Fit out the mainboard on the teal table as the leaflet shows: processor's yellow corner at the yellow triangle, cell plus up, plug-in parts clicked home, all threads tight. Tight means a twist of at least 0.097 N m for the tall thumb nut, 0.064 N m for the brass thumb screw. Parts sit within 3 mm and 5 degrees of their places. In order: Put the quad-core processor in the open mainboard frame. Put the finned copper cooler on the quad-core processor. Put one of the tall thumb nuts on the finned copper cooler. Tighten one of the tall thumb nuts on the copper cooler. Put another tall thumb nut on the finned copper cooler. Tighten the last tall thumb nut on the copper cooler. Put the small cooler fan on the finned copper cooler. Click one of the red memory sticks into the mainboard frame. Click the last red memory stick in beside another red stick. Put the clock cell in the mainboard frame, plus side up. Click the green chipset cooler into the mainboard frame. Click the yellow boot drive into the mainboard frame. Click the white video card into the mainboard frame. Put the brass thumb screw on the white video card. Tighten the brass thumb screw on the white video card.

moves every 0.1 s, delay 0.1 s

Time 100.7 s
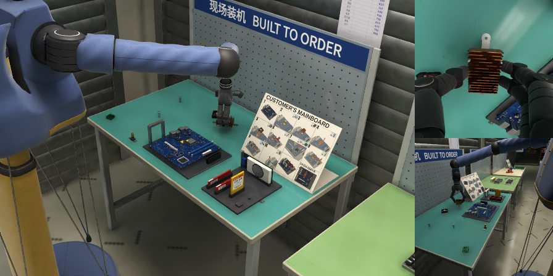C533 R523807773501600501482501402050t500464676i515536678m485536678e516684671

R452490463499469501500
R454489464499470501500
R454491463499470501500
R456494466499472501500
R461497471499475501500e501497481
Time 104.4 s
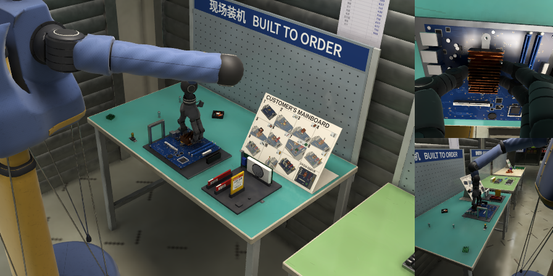C533 R483812742501600498567498425054t500462676i515538678m485538678e517683652

Rt500496500i500504500m500504500
Rt500491500i500507500m500507500
R498498499t500493500
hold
hold
R499497501
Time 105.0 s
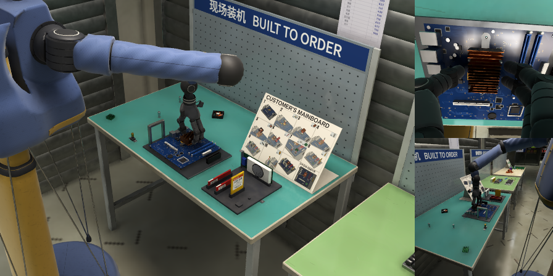C533 R483812742501600498567498425069t500454676i515545678m485545678e517683651

R499489501
R499481500
R498478499
R498481500
R499488501
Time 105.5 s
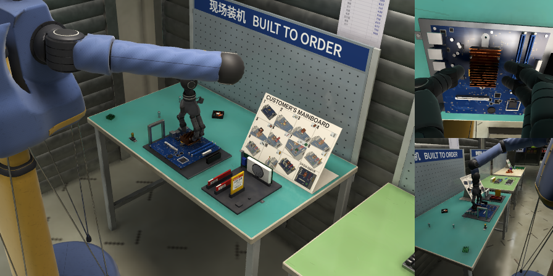C533 R483806742501600498567498425070t500453676i515545678m485546678e518680650

R499495500
hold
hold
hold
Rt500493503i500507502m500507502
Rt500478504i500520503m500520503
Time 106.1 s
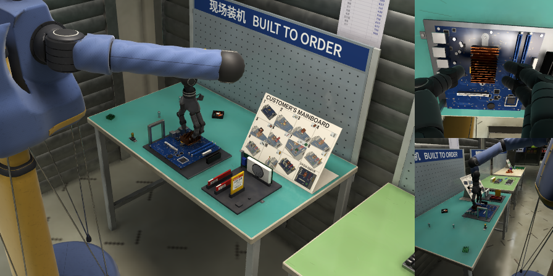C533 R483803742501600498567498425070t500453676i515546678m485546678e518679650

Rt500468503i500535502m500535502
Rt500467498i500535498m500535498
Rt500478497m500522497
Rt500487497i500512497m500512497
Rt500492498
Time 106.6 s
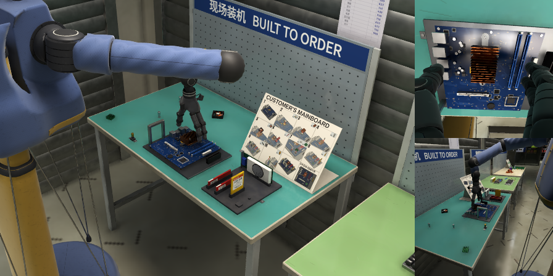C533 R483803742501600498567498425151t500413678i515587679m485586679e518679650

hold
Rt500500498i500501498m500501498
Rt500502500i500493502m500493502
Rt500520507i500484505m500484505
Rt500520507i500484505m500484505
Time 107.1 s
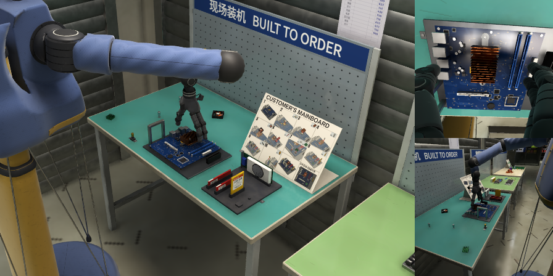C533 R483803742501600498567498425153t500410676i515587679m485587679e518679650

Rt500520506i500484504m500484504
Rt500521505i500483503m500483503
Rt500519503i500483502m500483502
Rt500515502i500483502m500483502
Rt500509500i500483501m500483501
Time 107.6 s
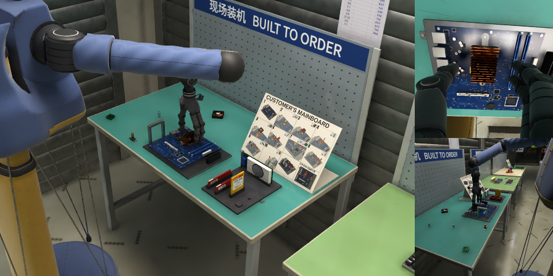C533 R483803742501600498567498425095t500443686i515560685m485560685e518679650

Rt500507499i500483500m500483500
Rt500506499i500484499m500484499
Rt500508499i500486499m500486499
Rt500509498i500489498m500489498
R498498502500499500500t500492495i500502491m500503491
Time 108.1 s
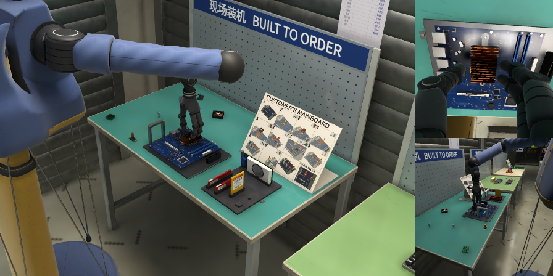C533 R483803742501600498567498425059t500455685i515536684m485536684e518679650

R492493510500498500500t500487492i500500476m500500476e500493513
R485488519500497500500t500493493e500482528
R478489531500496500500t500502496i500499486m500498486e498484541
R472494539500494500500t500509492i500493496m500493496e496496545
R468498545500493500500t500511488i500490499m500490499e493502551
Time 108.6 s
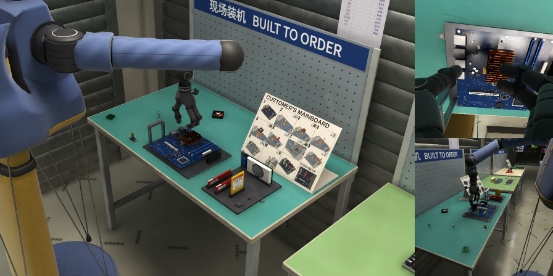C533 R477800752501600498570498429060t500450676i515533661m485533661e518673661

R466500547500493500500t500513483i500494499m500494499
R465501549501493500500t500512488i500495500m500495500
R464503549501493500500t500509494
R465504549501492500500t500507498
R465505549501492501500t500505500
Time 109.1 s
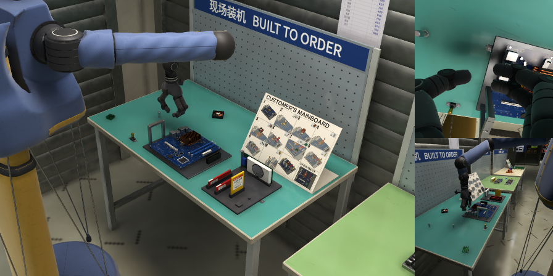C533 R459801778501600498579498439032t500469659i515523660m485523660e512676691

R467506546501493501500t500505500e479508547
R468506544501494500500i500499499m500499499e478506545
R473506538501494500500t500505498i500496498m500496498e479506539
R477506532501495500500t500501499i500499499m500499499
R483506523501497500500t500503498i500497499m500498499
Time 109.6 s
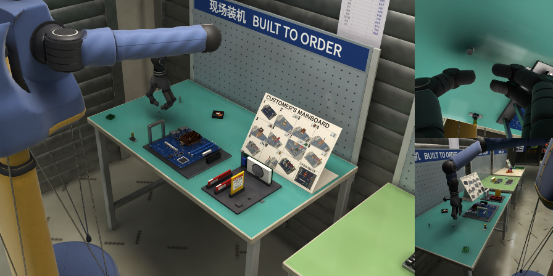C533 R444805801500600499586499450023t500476658i515521659m485521659e500679717

R488506515501498500500t500500501i500502501m500502501
R493504507
hold
hold
hold
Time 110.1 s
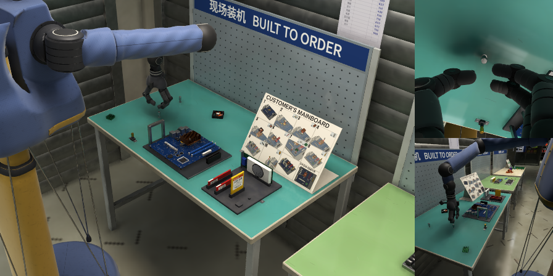C533 R439808807500600499588500452024t500476658i515522660m485522660e495682725

R499507502501500500500
R500515502
R500520501
R499519501
R498516500
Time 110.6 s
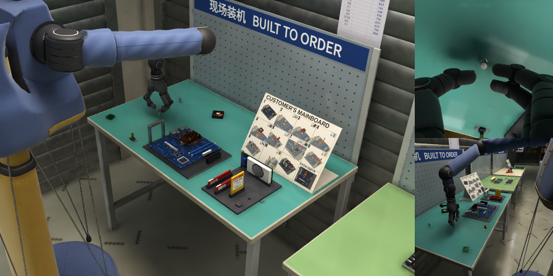C533 R440814808500600500588500452024t500476658i515522660m485522660e494685725

R499510500
R499504499
hold
R499499500
hold
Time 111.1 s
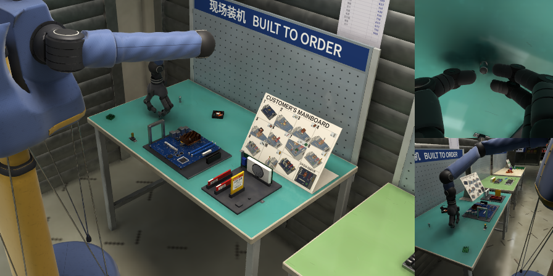C533 R440819808500600500588500452024t500476658i515522660m485522660e494689725

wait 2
Rt500506500i500495500m500495500
hold
Ri500495500m500495500
Rt500503500i500495500m500495500
Rt500502500i500495500m500495500
Rt500503500i500495500m500495500
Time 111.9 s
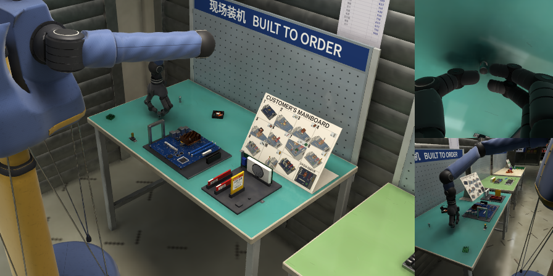C533 R440819808500600500588500452012t500482658i515517660m485517660e494689725

Rt500503500i500495500m500495500
Rt500504500i500495500m500495500
Rt500499500i500500499m500495500
Rt500501499i500499499m500500499
Rt500503498i500497498m500500499
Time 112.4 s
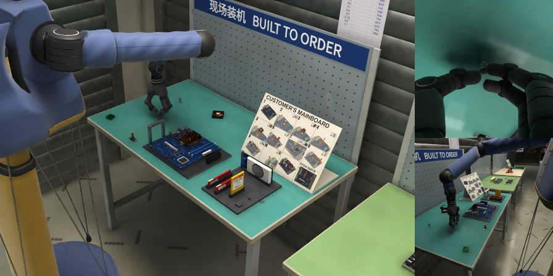C533 R440818808500600500588500452004t500484659i515513661m485509660e494689725

hold
Ri500496499m500499500
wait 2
R500488497500499500500t500504498
R502476492
R507470480501497500500
